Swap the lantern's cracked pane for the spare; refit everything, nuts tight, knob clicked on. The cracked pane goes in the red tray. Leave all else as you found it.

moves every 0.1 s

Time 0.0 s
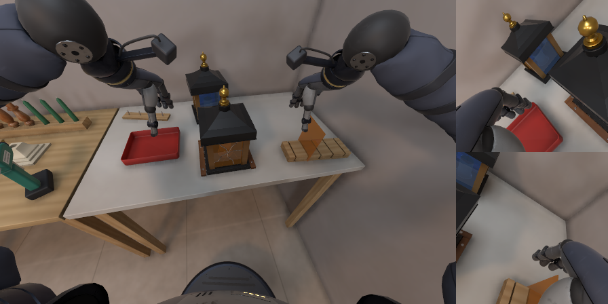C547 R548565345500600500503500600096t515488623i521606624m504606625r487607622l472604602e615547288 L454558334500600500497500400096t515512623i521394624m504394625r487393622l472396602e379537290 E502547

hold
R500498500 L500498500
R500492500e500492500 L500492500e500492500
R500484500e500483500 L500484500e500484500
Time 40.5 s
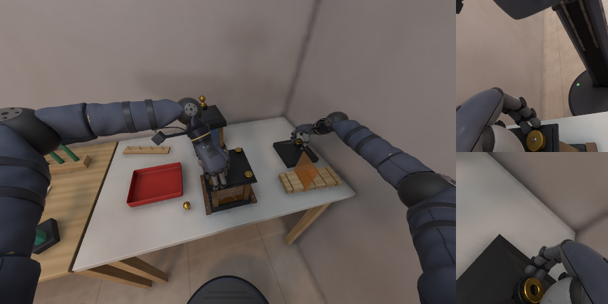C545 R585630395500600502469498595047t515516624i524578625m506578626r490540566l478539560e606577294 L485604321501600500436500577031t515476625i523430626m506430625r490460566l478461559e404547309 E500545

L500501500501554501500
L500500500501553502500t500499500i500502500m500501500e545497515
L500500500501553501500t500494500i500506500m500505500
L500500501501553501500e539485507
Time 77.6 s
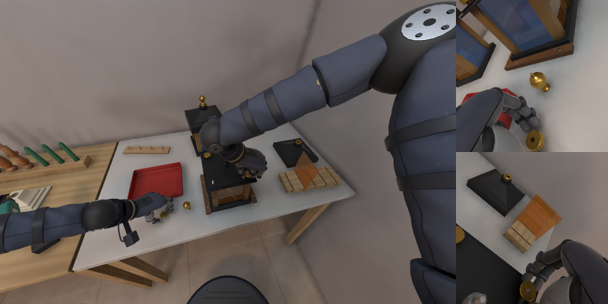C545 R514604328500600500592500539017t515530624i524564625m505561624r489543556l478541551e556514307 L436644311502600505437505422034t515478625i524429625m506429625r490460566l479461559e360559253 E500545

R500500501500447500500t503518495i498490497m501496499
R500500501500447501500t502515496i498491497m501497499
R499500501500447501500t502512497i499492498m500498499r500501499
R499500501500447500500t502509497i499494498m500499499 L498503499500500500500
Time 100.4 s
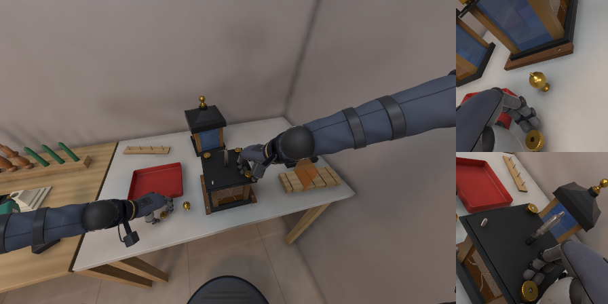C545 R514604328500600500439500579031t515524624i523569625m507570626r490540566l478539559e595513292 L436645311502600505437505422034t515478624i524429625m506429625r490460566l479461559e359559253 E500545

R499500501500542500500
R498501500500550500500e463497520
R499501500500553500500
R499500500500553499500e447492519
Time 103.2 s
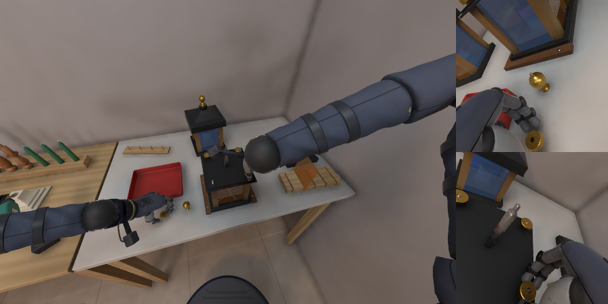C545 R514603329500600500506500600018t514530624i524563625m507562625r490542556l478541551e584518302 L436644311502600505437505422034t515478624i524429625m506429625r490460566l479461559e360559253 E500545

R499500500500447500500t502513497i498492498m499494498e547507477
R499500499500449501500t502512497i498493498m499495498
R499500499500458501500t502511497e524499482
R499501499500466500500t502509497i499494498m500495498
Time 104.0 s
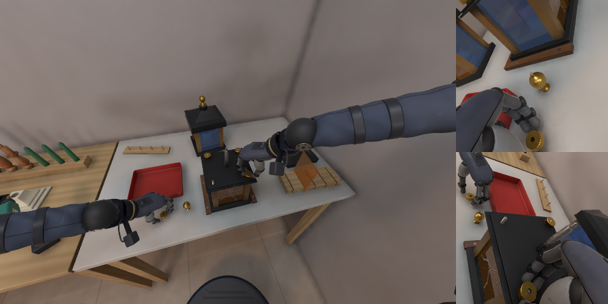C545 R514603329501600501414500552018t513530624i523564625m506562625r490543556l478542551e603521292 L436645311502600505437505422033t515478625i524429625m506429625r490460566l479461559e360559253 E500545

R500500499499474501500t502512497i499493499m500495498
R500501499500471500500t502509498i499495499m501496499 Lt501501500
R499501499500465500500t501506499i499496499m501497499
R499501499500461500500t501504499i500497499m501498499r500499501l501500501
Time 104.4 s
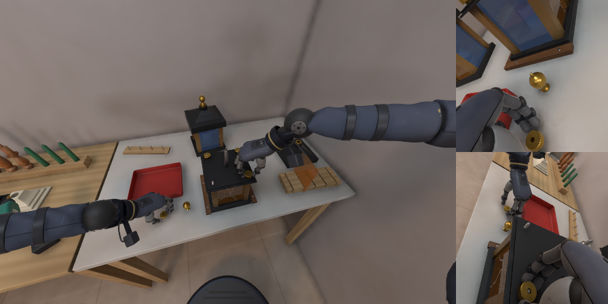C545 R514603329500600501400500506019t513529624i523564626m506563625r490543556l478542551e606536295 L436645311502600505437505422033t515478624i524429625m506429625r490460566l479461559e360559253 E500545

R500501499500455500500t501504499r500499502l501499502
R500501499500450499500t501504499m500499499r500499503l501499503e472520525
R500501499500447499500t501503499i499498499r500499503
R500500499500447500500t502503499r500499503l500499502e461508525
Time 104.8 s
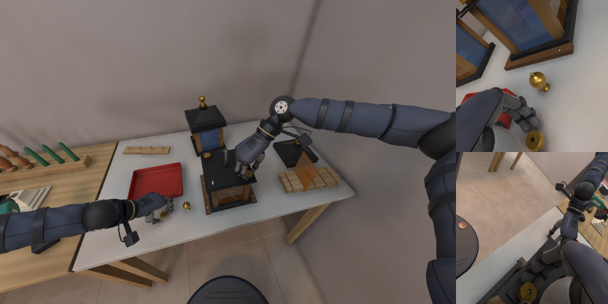C545 R514603328500600501420501440020t513528624i524563625m506563625r490542559l479541554e597546304 L436645311502600505437505422034t515478624i524429625m506429625r490460566l479461559e360559253 E500545

R500500500499447500500t502506499i499497499m500497499
R500501500500447499500t502512498i500495499m500495499r500500499e455502521
R500501500500447499500t502518495i499492498m499492497r500501498l500501499 Lt500500501
R500500500501447499500t502520494i499491498m499492497l501501498e460497513
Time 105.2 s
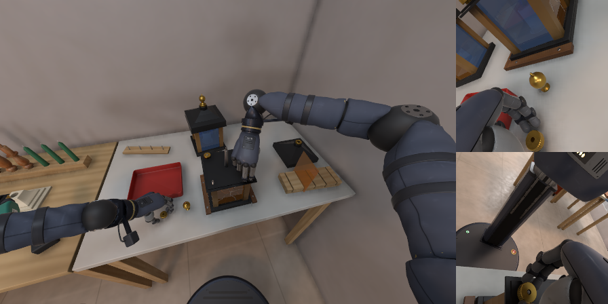C545 R514603328499600500485500401019t514529625i523562625m506562625r490541559l478540554e579547313 L436644311502600505437505422034t515478624i524429625m506429625r490460566l479461559e360559253 E500545

R500501500501447499500t501516495i499494498m500494497r500501498e461485509
R500500500501449499500t500511498i499496499m500497499l500500499e465473504
R500500500500466499500t500504499i500498499m500499499r500500499e476477501
R500500500t500499500i500501500m500501500r500500501l499500501
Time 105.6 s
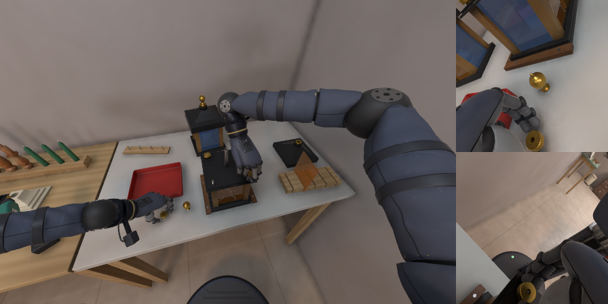C545 R514603328500600500550500413019t515528625i523563625m506562625r490542558l478541553e566540315 L436644311502600505437505422033t515477625i524429625m506429625r490460566l479461559e360559253 E500545

Rt500498500i500502500m500502500l500500501 Lt500501500
Rt499497500i500503500m500503500r500500501
Rt499497500i500504500m500504500
Rt500497499i500504500m500505500r500500502l500500502
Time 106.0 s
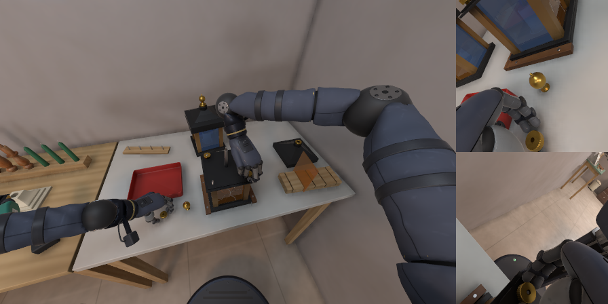C545 R513603328500600500551500414026t515525625i524566625m506565624r490542559l478541554e565539315 L436644311502600505437505422033t515478625i524429625m506429625r490460566l479461559e360559253 E500545

Rt500499500i500503500m500505501r500500503l500500503
Ri500502500r499501503
Rr500500502
R500500501500502500500r500500502l500500502
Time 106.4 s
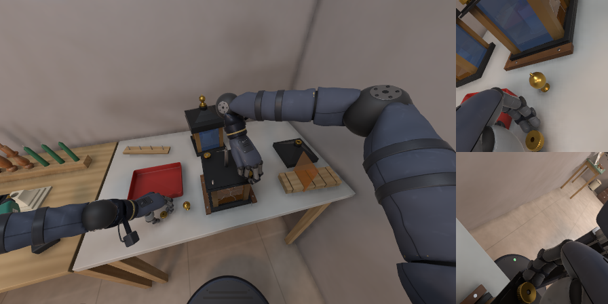C545 R514603328500600500551500414031t515524625i524569625m506570625r490543562l478541556e565539315 L436645311502600505437505422033t515478625i524429625m506429625r490460566l479461559e360559253 E500545

R500500500500519500500 Lt501501499
R500500500500540500500r500500502e522502496
R501500501500551500500r500499501
R501500501500553500500r500499501l501499501e537500490
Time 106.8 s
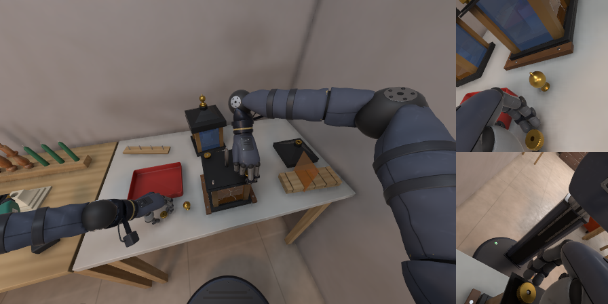C545 R514603328501600500506500400031t515524625i524570625m506570625r490542564l478541558e573540314 L436645311502600505437505422033t515478623i524429625m506429625r490460566l479461559e360559253 E500545

R500500500500553501500r500499501 Lt500501501
R500500500500554501500e543494482
R500500500500554501500r500499501
R500499500500554500500r500499501l500499501e542490475 Lt500501501
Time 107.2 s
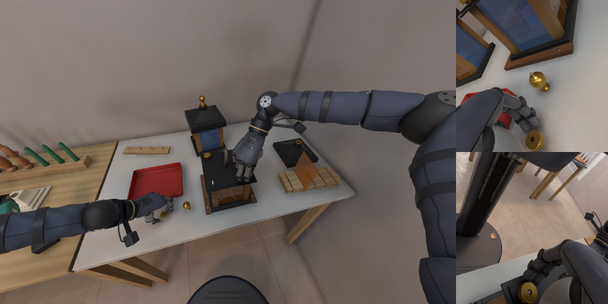C545 R514603328501600500434501425031t515524625i524570625m506570625r490541565l478540559e590538307 L436645311502600505437505422034t515478624i524429625m506429625r490460566l479461559e360559253 E500545

R500500500500553501500e536485474
R500500500500553501500
R499500500500550501500e519470475
R499499500501547501500
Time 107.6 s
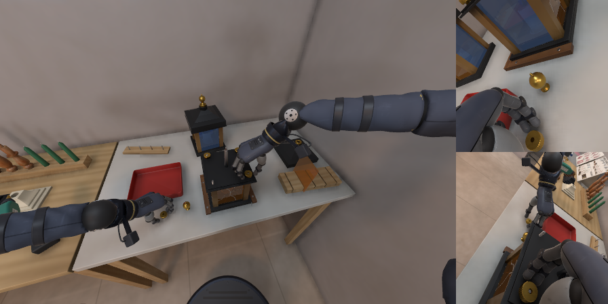C545 R514603329501600499400501492031t515524625i524570625m506570625r490540566l478539560e602529296 L436645311502600505437505422034t515478624i524429625m506429625r490460566l479461559e360559253 E500545

R499499500501538500500
R498499499500525500500
R499500500500516500500 Lt501501501
R500501501500514500500e476467493
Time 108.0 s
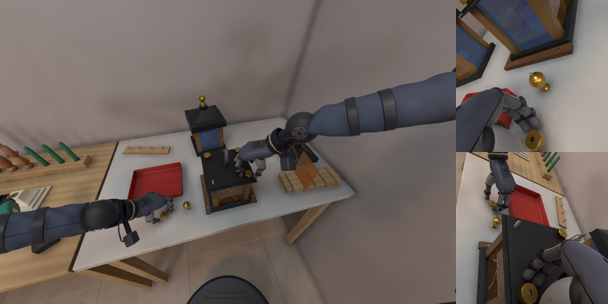C545 R514603328500600500406500534031t515524625i524570625m506570625r490540566l478539560e597513291 L436644311502600505437505422033t515477624i524429625m506429625r490460566l479461559e360559253 E500545

R501501501500513500500e475468493
R500500500500513500500e480477494
R500500500500513500500e489488496
R500500500500513500500e494493498
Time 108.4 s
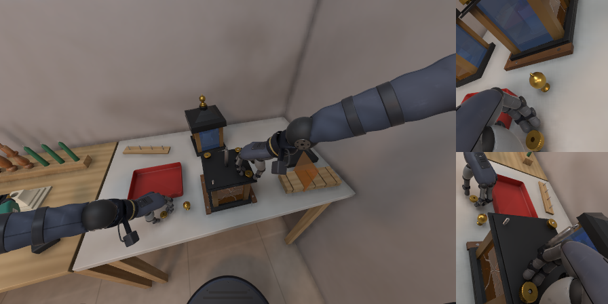C545 R514603328500600500414500551031t515524625i524570625m506570625r490540566l478539560e589503289 L436644311502600505437505422033t515477625i524429625m506429625r490460566l479461559e360559253 E500545

R500501500499517499500e508508502
R499501500499525499500e524530509 Lt501502500
R500500502501531500500e525537512
R500498503501536501500
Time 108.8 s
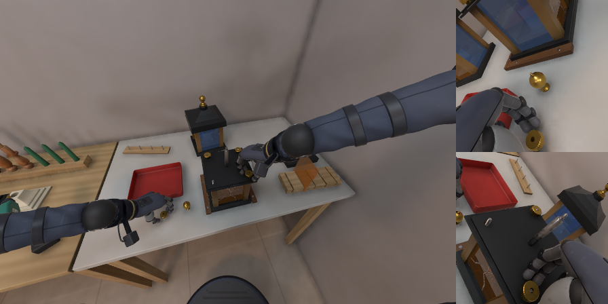C545 R514603328501600499431501573031t515524625i524570625m506570625r490540566l478539560e596512292 L436644311502600505437505422033t515477625i524429625m506429625r490460566l479461559e360559253 E500545

R499499501500543500500
R498500500500550500500e464496521 Lt501501500
R498501500500553499500
R499501500500553499500e447492519 Lt501501500
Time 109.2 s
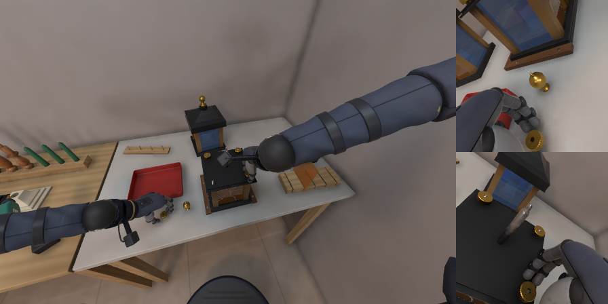C545 R514603329499600500490500599031t515524625i524570625m506570625r490540566l478539560e584513300 L436645311502600505437505422033t515478624i524429625m506429625r490460566l479461559e360559253 E500545

R500501500500553499500
R500501500500554499500
R500501500499554499500e465517518
R500501500499554500500t500507500i500495500m500495500
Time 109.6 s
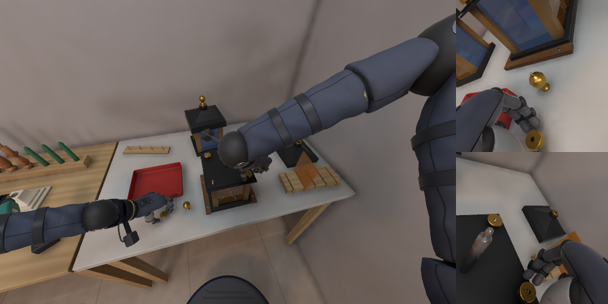C545 R514603329500600501563499578031t515524625i524570625m506570625r490540566l478539560e566515307 L436644311502600505437505422033t515478624i524429625m506429625r490460566l479461559e360559253 E500545

R500501500499554500500
R499501500499547499500i500495500m500495500
R499501500499527499500t501508498i500498499m500498499l501500499
Rt501502499i500501500m501500500l501500500
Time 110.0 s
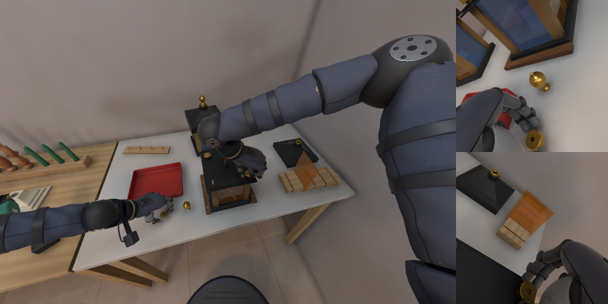C545 R514603328500600500599500516021t514529625i524565625m506565625r490540566l478539560e558521310 L436645311502600505437505422033t515478624i524429625m506429625r490460566l479461559e360559253 E500545

Rt502502499i500498500m500499500
Rt502505499i500499500
Rt502514497i499495499m500495498r500500498l500501498 Lt500502501
Rt503523493i498491497m500491496r500500497l500500497
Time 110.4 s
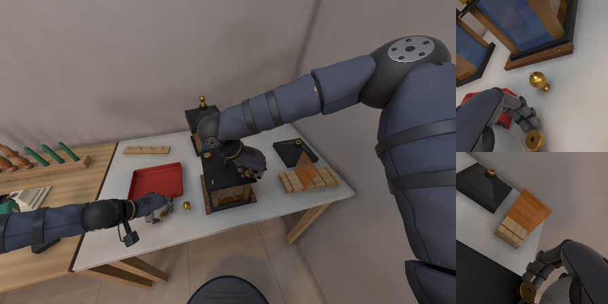C545 R514603328500600500599500516019t514530624i524565625m506563625r490540565l479539559e558521310 L436645311502600505437505422033t515477624i524429625m506429625r490460566l479461559e360559253 E500545

Rr500500497l501500497
R501501502t503518494i499492497m499493497r500500497l501500497
Rt502514495i500494498m499495498r500500497
Rt502512497i500495499m500497499r500500497l500500498
Rt502513496m500496499r500500497l500500498
Rt503517495i499493498m500495498l500500498
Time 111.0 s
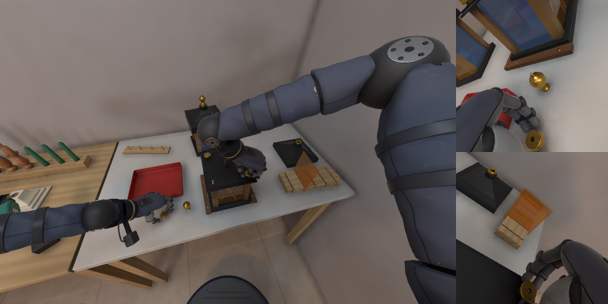C545 R514603329500600500599500516019t514530624i524564625m506563625r490540560l479539554e558521311 L436644311502600505437505422033t515477625i524429625m506429625r490460566l479461559e360559253 E500545

R501500502500485500500t503516495i499494498r500501497l500501498e505493497
R501500502500464500500t503515496i499495498m500496498l500501498
R501500501500450500500t502514496
R501500501500446500500t502515496r499501499l500501499e531489490
